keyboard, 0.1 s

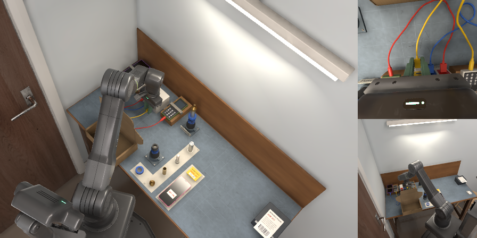R -41 1581 959, -14 98 -13, -70 0 72, 16. Base. Camera 1644, 6 86 50, 100 -7 0

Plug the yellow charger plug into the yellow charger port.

> x15
